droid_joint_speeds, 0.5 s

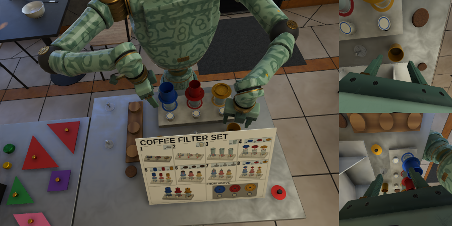R joints 86 53 -72 120 132 -110 12, 400 -183 219, -1 22 -98, -100 -1 1, 72. L joints 81 19 -79 75 112 -113 63, 540 99 112, -1 0 -100, 49 87 0, 69. Torso joints 368. Base. Camera 867 -176 838, -52 5 -85, 24 97 -9

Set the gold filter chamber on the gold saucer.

[0.07, -0.12, -0.13, -0.62, -0.06, -0.36, -0.31, 0.35, -0.02, -0.01, 0.00, -0.02, -0.03, 0.02, -0.01, 0.37, 0.000, 0.000, 0.000, 0.000]
